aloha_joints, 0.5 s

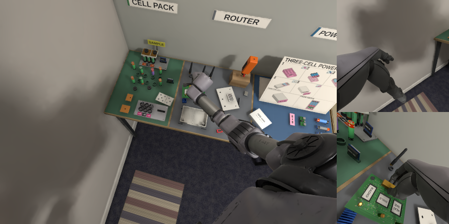R joints 8 18 66 -10 -49 52, 482 -491 47, -2 2 -100, 70 -71 -3, 10, tips 14 33 124, 21 58 126, 5 59 125, -12 41 56, -28 39 52. L joints -63 8 141 -16 -35 49, 196 293 218, 22 -20 -96, -89 -45 -11, 96, tips 15 12 123, 26 -105 124, 5 -106 125, -16 -106 122, -40 -102 103. Torso joints 624. Base. Camera 202 -37 909, 27 -24 -93, -66 -75 0
[-1.102, 0.140, 2.463, -0.271, -0.604, 0.861, 1.00, 0.015, 0.012, 0.123, 0.026, -0.105, 0.124, 0.005, -0.106, 0.125, -0.016, -0.106, 0.122, -0.040, -0.102, 0.103, 0.135, 0.312, 1.156, -0.167, -0.861, 0.901, 0.11, 0.014, 0.033, 0.124, 0.021, 0.058, 0.126, 0.005, 0.059, 0.125, -0.012, 0.041, 0.056, -0.028, 0.039, 0.052, 0.624, 0.000, 0.000, 0.000]

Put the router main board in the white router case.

[-1.100, 0.138, 2.462, -0.270, -0.604, 0.858, 1.00, 0.015, 0.012, 0.123, 0.026, -0.105, 0.124, 0.005, -0.106, 0.125, -0.016, -0.106, 0.122, -0.040, -0.102, 0.103, -0.047, 0.424, 1.426, 0.354, -0.784, 0.130, 0.00, 0.017, 0.057, 0.115, 0.020, 0.046, 0.121, 0.005, 0.047, 0.120, -0.012, 0.043, 0.056, -0.027, 0.040, 0.051, 0.624, 0.000, 0.000, 0.000]
